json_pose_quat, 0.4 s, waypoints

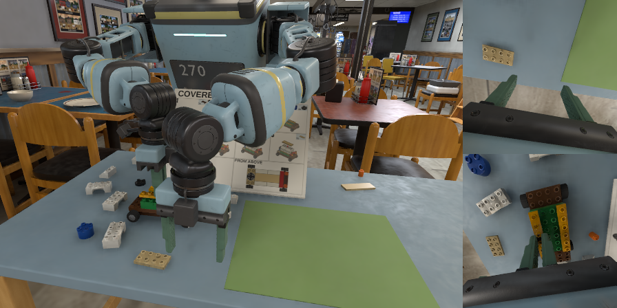R 503 52 82, 0 0 -100, -98 -19 0, 9. L 639 207 70, 1 0 -100, -10 99 0, 81. Base. Camera 982 383 401, -88 -29 -37, -32 95 2
{"right": {"position": [0.503, 0.052, 0.082], "rotation": [0.000, -0.773, 0.635, -0.003], "gripper": 0.009}, "left": {"position": [0.639, 0.207, 0.070], "rotation": [0.005, -0.051, 0.999, -0.002], "gripper": 0.081}, "base": [0.000, 0.000, 0.000]}

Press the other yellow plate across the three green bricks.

{"right": {"position": [0.503, 0.053, 0.074], "rotation": [0.000, -0.770, 0.638, -0.003], "gripper": 0.000}, "left": {"position": [0.639, 0.207, 0.069]}}
